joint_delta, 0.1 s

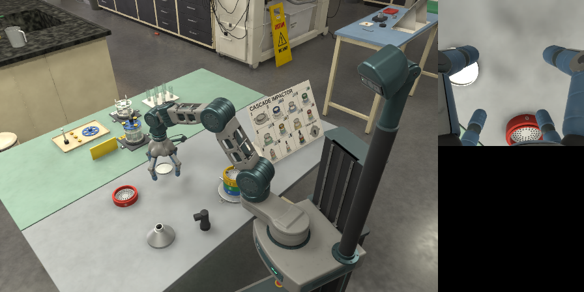R joints 70 -17 27 87 -1 67 -87, 368 -494 94, 0 2 -100, 82 57 1, 114, tips 0 -67 157, 67 0 158, 0 67 157, -66 0 157. Torso joints 594. Base. Camera 605 634 1063, -32 -73 -61, -91 42 -2

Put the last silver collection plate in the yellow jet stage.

R492536599368518524478501t500500500i501500500m500500500r499500500 B500500500
